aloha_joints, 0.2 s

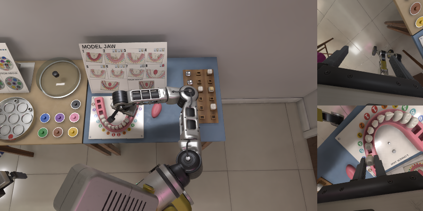R joints 71 42 -69 107 -102 102 122, 427 -167 106, 0 0 -100, 87 49 0, 22. L joints -24 125 26 97 121 -84 21, 414 375 259, 0 0 -100, 0 -100 0, 110. Torso joints 418. Base. Camera 60 -99 1207, 26 -19 -95, -61 -79 -1
[-0.417, 2.182, 0.453, 1.696, 2.116, -1.469, 0.361, 1.00, 1.233, 0.728, -1.202, 1.869, -1.778, 1.773, 2.134, 0.20, 0.418, 0.000, 0.000, 0.000]

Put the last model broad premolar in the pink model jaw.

[-0.417, 2.182, 0.453, 1.696, 2.116, -1.469, 0.361, 1.00, 1.203, 0.733, -1.218, 1.867, -1.808, 1.742, 2.126, 0.00, 0.418, 0.000, 0.000, 0.000]
